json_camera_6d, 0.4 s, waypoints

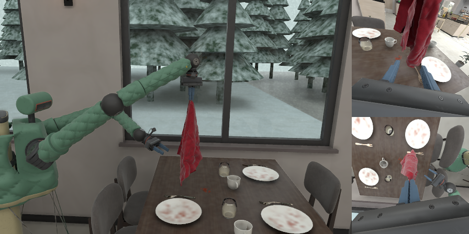R 88 -110 1568, -2 97 23, -96 4 -26, 2. L -72 219 1735, 81 47 -35, -48 19 -86, 55. Camera 843, 1 -97 -23
{"right": {"position": [0.088, -0.110, 1.568], "rotation": [0.265, 0.223, -0.938, -0.964, 0.044, -0.262], "gripper": 0.002}, "left": {"position": [-0.072, 0.219, 1.735], "rotation": [0.338, -0.862, -0.378, -0.478, 0.189, -0.858], "gripper": 0.055}}

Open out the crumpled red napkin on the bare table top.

{"right": {"position": [0.088, -0.110, 1.568], "rotation": [0.261, 0.223, -0.939, -0.965, 0.043, -0.258], "gripper": 0.003}, "left": {"position": [-0.072, 0.219, 1.735], "rotation": [0.342, -0.858, -0.383, -0.485, 0.188, -0.854], "gripper": 0.055}}
